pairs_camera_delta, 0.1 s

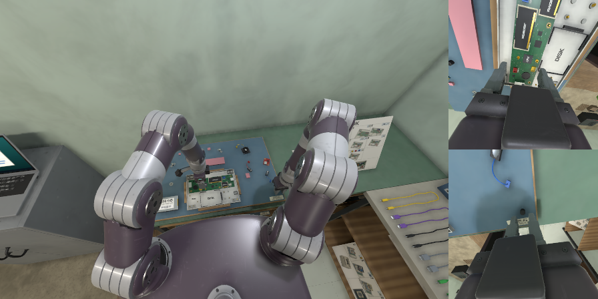R 271 203 838, 0 58 81, 99 -13 9, 24. L -113 152 854, 0 57 82, 16 81 -57, 67. Base. Camera 853, 0 -58 -81

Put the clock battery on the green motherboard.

R: position x=+0 y=+0 z=+0 rotation rx=+0.0 ry=+0.0 rz=+0.0 | L: position x=-61 y=+0 z=+0 rotation rx=-0.1 ry=+0.0 rz=+0.0 grip=-35 | base forward=+0 left=+0 turn_left=+0.0
